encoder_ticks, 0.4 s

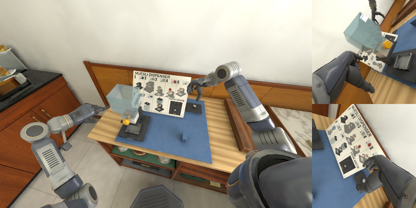R joints 61 68 -57 93 63 -85 4, 539 -324 244, -1 0 -100, 97 23 -1, 61, tips 15 9 125, 21 85 125, 4 85 125, -13 86 121, -27 84 111. L joints 27 23 2 100 70 -90 -74, 518 210 211, 56 -33 -76, -31 77 -56, 69, tips 15 10 124, 15 -103 125, 6 -44 74, -10 -40 66, -21 -39 59. Torso joints 611. Base. Camera 113 -16 654, 69 -13 -71, -19 -98 0
2746,2823,1399,3102,2766,1084,2096,61,15,9,125,21,85,125,4,85,125,-13,86,121,-27,84,111,2356,2315,2075,3190,2841,1026,1201,69,15,10,124,15,-103,125,6,-44,74,-10,-40,66,-21,-39,59,611,0,0,2048

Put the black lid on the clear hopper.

2779,2789,1405,2878,2869,1155,1715,61,15,8,125,21,84,125,4,84,125,-13,86,121,-28,87,109,2355,2317,2075,3189,2840,1026,1203,69,15,10,124,15,-103,125,6,-44,74,-10,-40,66,-21,-39,60,610,0,0,2048
